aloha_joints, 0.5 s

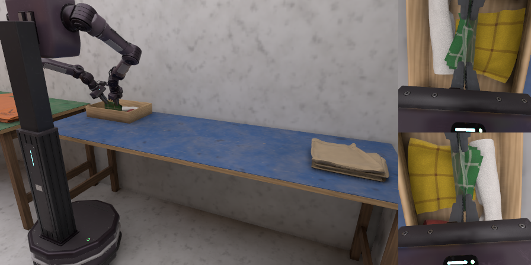R joints 53 18 -95 73 -26 -30 26, 526 38 101, 42 31 -85, 90 1 44, 4. L joints 27 39 -57 84 -31 -28 -3, 525 134 101, 42 -30 -85, -90 -1 -44, 3. Torso joints 938. Base. Camera -943 -1270 576, 85 39 -35, 41 -91 0
[0.466, 0.682, -0.999, 1.459, -0.543, -0.487, -0.055, 0.03, 0.923, 0.314, -1.665, 1.268, -0.445, -0.521, 0.457, 0.04, 0.938, 0.000, 0.000, 0.000]

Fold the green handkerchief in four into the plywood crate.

[0.525, 0.663, -0.974, 1.437, -0.595, -0.496, -0.048, 0.02, 0.962, 0.308, -1.629, 1.251, -0.478, -0.515, 0.454, 0.00, 0.938, 0.000, 0.000, 0.000]
